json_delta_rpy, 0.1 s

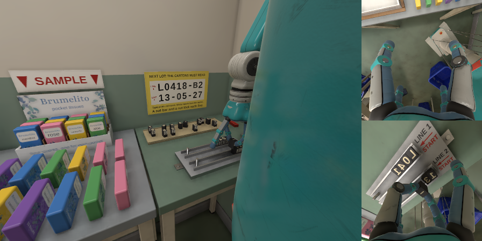R 168 -485 69, 0 0 -100, -81 58 0, 18, tips 0 -16 122, 75 0 122, 0 15 123, -78 0 121. L 378 179 345, 0 0 -100, 0 -100 0, 126, tips 0 73 123, 73 0 123, 0 -73 123, -73 0 123. Base. Head -60 22. Camera 123 -80 285, 47 -80 -37, -86 -50 0

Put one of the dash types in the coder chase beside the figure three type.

{"right": {"position": {"x": 0.2, "y": 0.1, "z": -5.9}, "grip": 0.02, "ring": {"ring_x": -1.4, "ring_y": 0.0, "ring_z": -1.2}}}
